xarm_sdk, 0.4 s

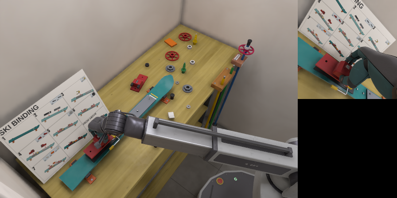R 823 126 121, 0 0 -100, 95 -31 0, 37, tips 15 18 122, 24 71 123, 7 71 123, -8 29 64, -17 31 56. Base. Camera 456 515 1019, 21 -58 -79, -94 -35 0
arm.set_servo_cartesian([823.5, 125.5, 121.4, -180.0, 0.2, 72.0])
arm.set_gripper_position(342)
arm.move_thumb(15.5, 18.4, 122.0)
arm.move_index(23.7, 70.9, 122.8)
arm.move_middle(6.6, 70.9, 123.0)
arm.move_ring(-7.6, 28.8, 63.6)
arm.move_little(-17.0, 30.7, 55.9)
base.move(0.0, 0.0, 0.0)

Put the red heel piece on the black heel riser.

arm.set_servo_cartesian([823.2, 124.8, 119.8, -179.8, 0.4, 72.0])
arm.set_gripper_position(209)
arm.move_thumb(16.9, 44.3, 114.1)
arm.move_index(22.5, 57.4, 120.1)
arm.move_middle(5.9, 57.5, 118.7)
arm.move_ring(-7.9, 28.6, 62.9)
arm.move_little(-16.3, 30.8, 57.3)
base.move(-0.1, -0.1, 0.0)
